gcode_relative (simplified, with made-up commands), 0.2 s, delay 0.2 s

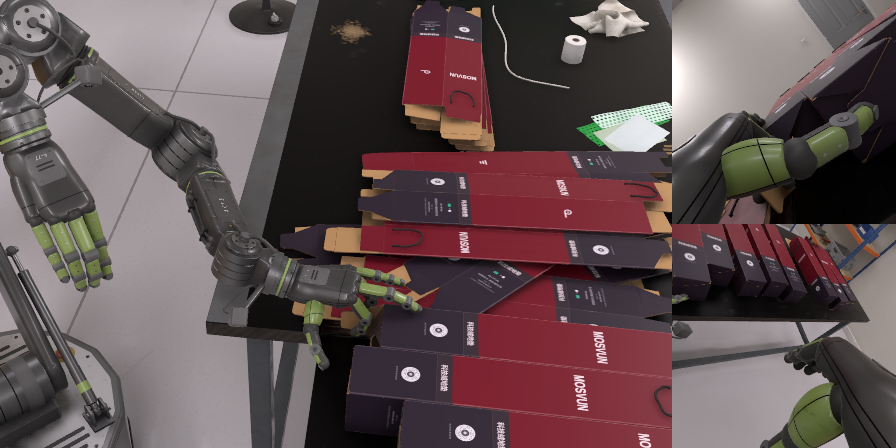R 489 77 1054, 0 0 -100, 100 0 0, 96, tips 15 -12 123, 21 106 124, 4 106 125, -13 107 122, -28 104 102. L 657 418 813, 46 39 -79, -63 -48 -61, 41, tips 111 -30 68, 20 -35 108, 4 -136 116, -9 -33 97, -35 -118 92. Camera 1267 -191 1768, -57 50 -65, 64 77 4

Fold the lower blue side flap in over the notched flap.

T2 G91 G1 X0.0 Y0.0 Z0.0 A0.0 B0.0 C0.0 S30.2
T2 M100 (index) 0.5 -6.8 3.7
T2 M100 (middle) 0.9 1.2 0.7
